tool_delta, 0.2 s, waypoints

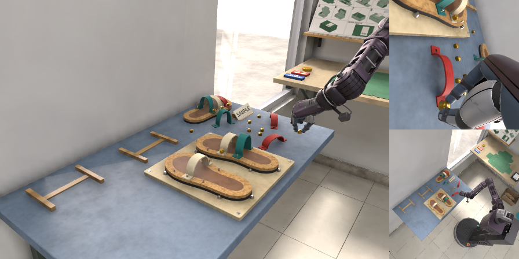R 331 450 936, 5 93 37, -98 -1 18, 3, tips 13 27 105, 13 48 106, 5 37 58, -8 34 51, -18 34 47. Base. Camera 513, 1 44 90, 100 -2 0

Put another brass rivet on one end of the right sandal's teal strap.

R522543459504500509497t500506498i501493498m500500500r500500501l500500500 B500500500
